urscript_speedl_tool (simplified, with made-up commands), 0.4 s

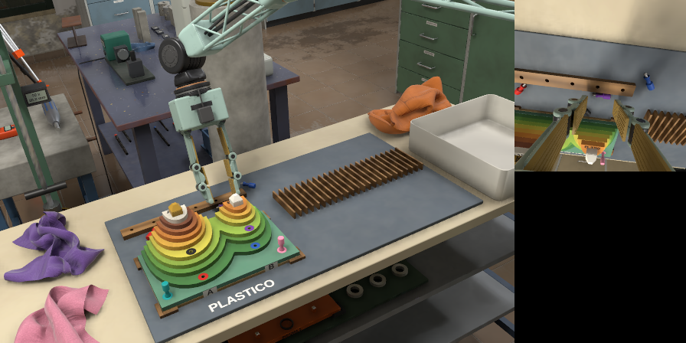R -150 687 1059, 18 91 -38, 90 0 44, 56. Camera 751, -5 52 85, 100 9 0

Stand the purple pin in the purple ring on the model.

speedl(in_tool([0.009, 0.001, 0.039, -0.02, 0.00, -0.05]), a=5)
rq_move(173)
